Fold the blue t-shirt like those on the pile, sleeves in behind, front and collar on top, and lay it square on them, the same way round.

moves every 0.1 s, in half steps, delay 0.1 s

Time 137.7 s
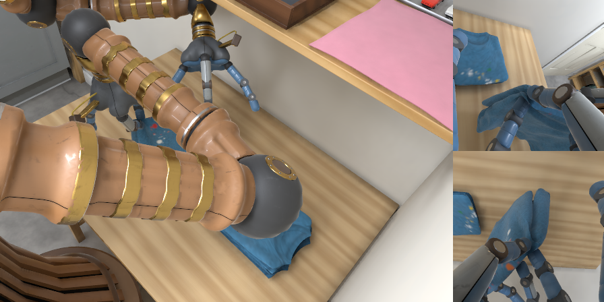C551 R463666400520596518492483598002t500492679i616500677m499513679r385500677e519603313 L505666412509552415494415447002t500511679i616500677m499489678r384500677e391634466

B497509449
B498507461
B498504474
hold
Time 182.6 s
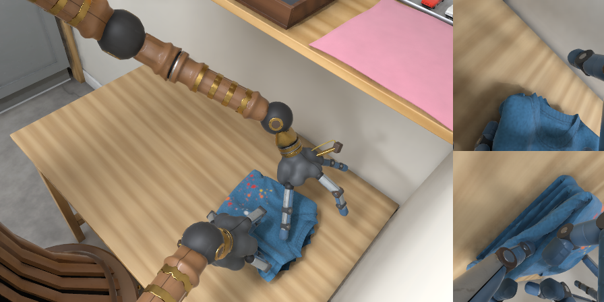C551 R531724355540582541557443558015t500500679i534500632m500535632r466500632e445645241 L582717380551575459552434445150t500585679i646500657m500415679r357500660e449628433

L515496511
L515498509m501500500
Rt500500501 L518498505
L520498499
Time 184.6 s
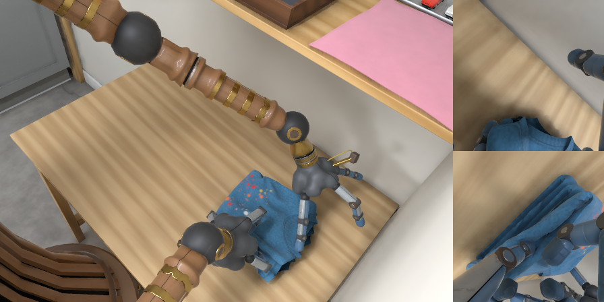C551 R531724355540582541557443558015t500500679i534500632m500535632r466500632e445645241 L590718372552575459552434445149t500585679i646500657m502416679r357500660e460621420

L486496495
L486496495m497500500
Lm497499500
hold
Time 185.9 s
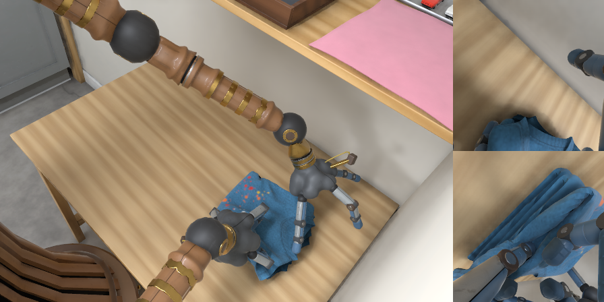C551 R533724357540582541557443558014t500501679i534500632m500535632r466500632e446645244 L589717371551575459552434445149t500585679i646500657m500416679r357500660e459622423

R505498510
R503498510 Lm499499500
R505498510
R505498510
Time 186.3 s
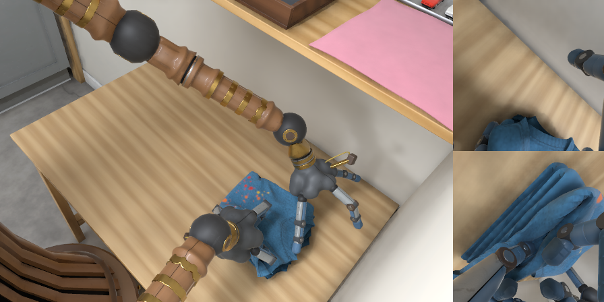C551 R534724359540582541557443558015t500500679i534500632m500535632r466500632e447646246 L589717371552575459552434445149t500585679i646500657m499415678r357500660e459622423

R503500510
R501498508
Lm500499501
hold
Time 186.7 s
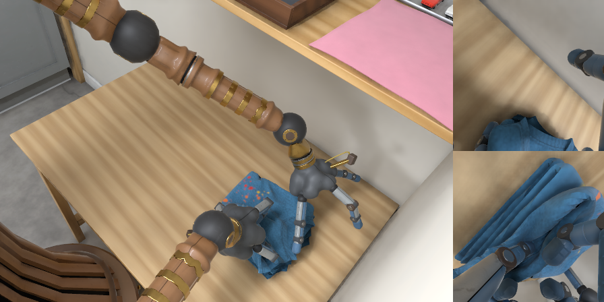C551 R536724361540582541557443558015t500500679i534500632m500535632r466500632e448647248 L589717371551575459552434445150t500585679i646500657m499415678r357500660e459622423

hold
hold
R498494500
R496488500
R496486498
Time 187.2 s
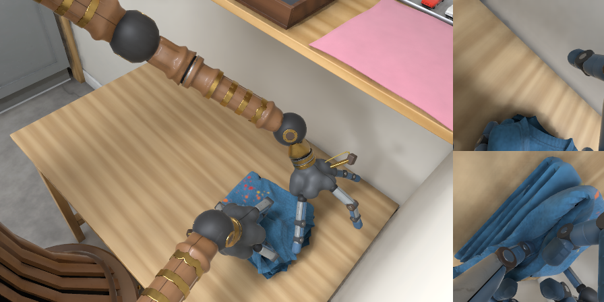C551 R536723361540582541557443558015t500500679i534500632m500535632r466500632e448646248 L589717371551575459552434445151t500585679i646500657m500414679r357500660e459622423

R494486496 Lm500501499
R490488493
R487488489
R483488483
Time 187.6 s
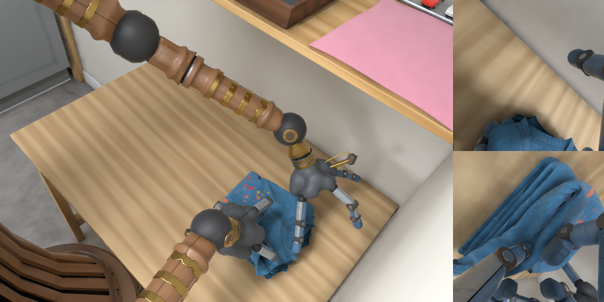C551 R534720360540582541557442558015t500500679i534500632m500535632r466500632e448646246 L589717371551575459552434445149t500584679i646500657m500415679r357500660e459622423

R480490477
R478490474
R476490472
R478490472
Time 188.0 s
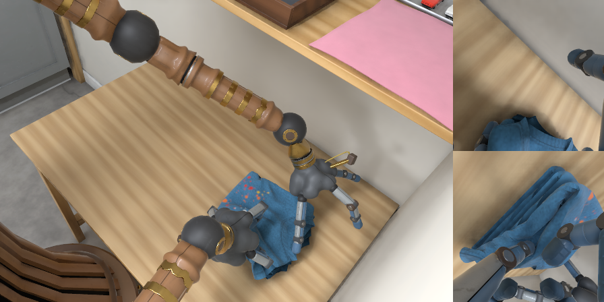C551 R530718354540582541557442558015t500500679i534500632m500535632r466500632e445644240 L589717371551575459552434445149t500584679i646500657m500415678r357500660e459622423

R480492471
R484492471
R488488469 Lm499500501
R492488465498500502500
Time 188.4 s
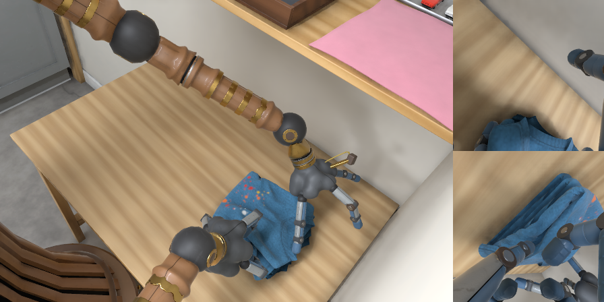C551 R527716347540582541557442558015t500500679i534500632m500535632r466500632e442641233 L589717371551575459552434445149t500584679i646500657m500415678r357500660e459622423

R497490462496500504500e502484476
R501490458
R503488454496500504500
R505488452496500504500
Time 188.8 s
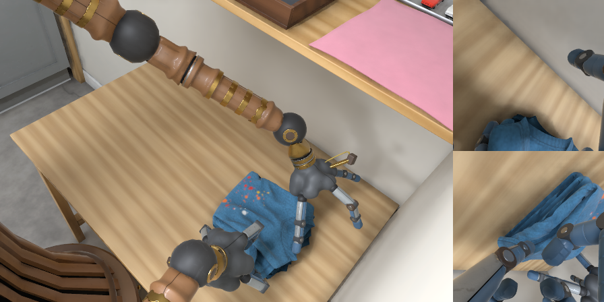C551 R527714338539583539558445559015t500500679i534500632m500535632r466500632e441637226 L589717371551575459552434445150t500585679i646500657m500415679r357500660e459622423

R510490449496500504500
R514490447496500506500
R514488449496500506500
R506492468 Lm500501499
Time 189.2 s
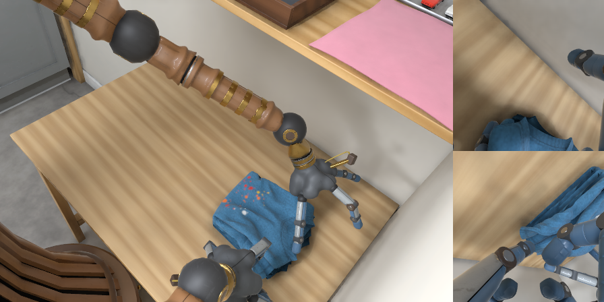C551 R529712326536586537560449561015t500500679i534500632m500535632r466500632e443631219 L589717371551575459552434445150t500585679i646500657m500415679r357500660e459622423

hold
R498498502
hold
Lm499500500
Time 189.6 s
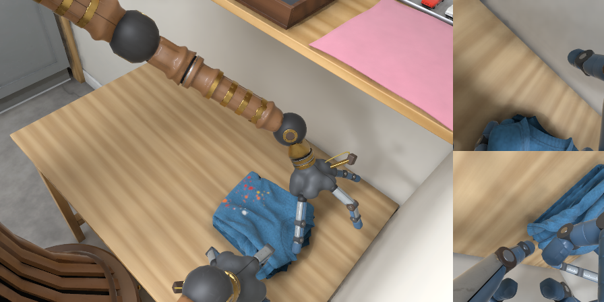C551 R530712324535586536561450561015t500500679i534500632m500535632r466500632e444629216 L589717371551575459552434445149t500585679i646500657m500416678r357500660e459622423

hold
R499504510500500498500 Lm499499500
R502514528504500494500
R503520540507500492500
R503520540507500492500
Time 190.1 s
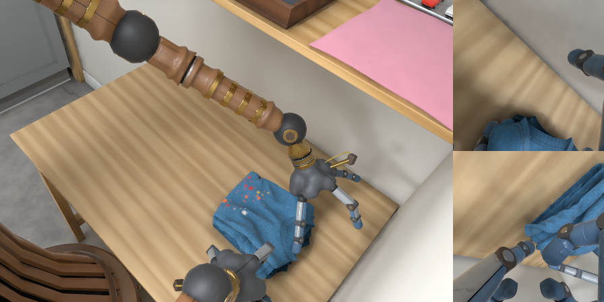C551 R530713326536585537560448561015t500500679i534500632m500535632r466500632e444630218 L589717371551575459552434445149t500585679i646500657m500416679r357500660e459622423

R503520536507500492500
R504518532507500492500
R506518528507500492500 Lm500499501
R506518526506500494500
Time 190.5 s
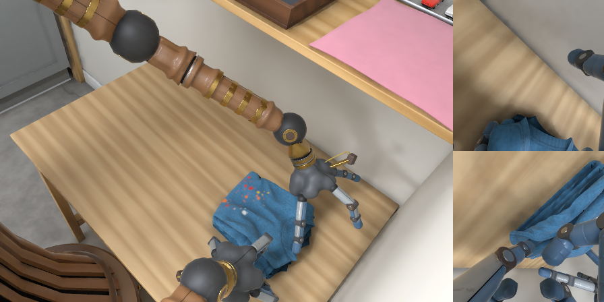C551 R532718335541581542557442558015t500500679i534500632m500535632r466500632e442636224 L589717371551575459552434445149t500585679i646500657m500416679r357500660e459622423

R506518524504500494500
R508518523504500494500
R507516519504500496500
R507514517502500496500
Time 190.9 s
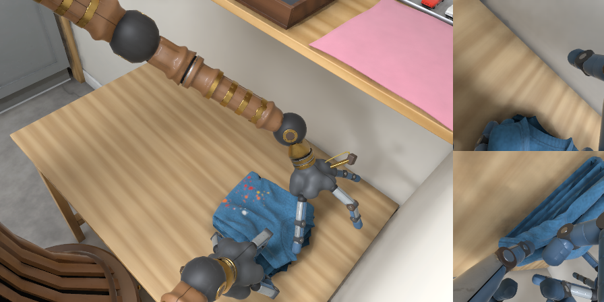C551 R535723340544578545554437556015t500500679i534500632m500535632r466500632e442639229 L589717371551575459552434445150t500585679i646500657m500415679r357500660e459622423

R507508515
R507500513 Lm499501499
R507496513
R507496511
